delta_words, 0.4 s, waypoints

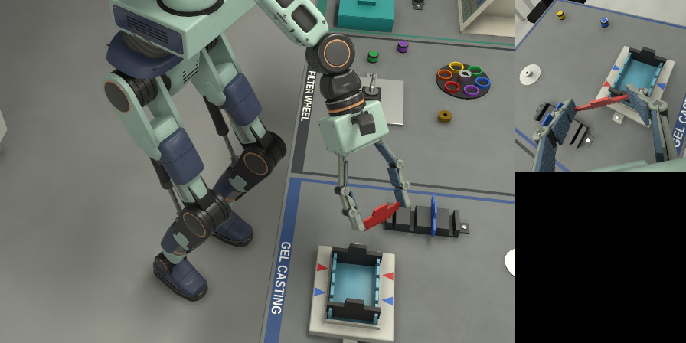R 208 928 775, 33 79 -52, -85 0 -53, 87. Base. Camera 1850, 0 73 68, 100 0 0

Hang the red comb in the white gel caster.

R left 27 near 39 cw 26 close 6 B500500500
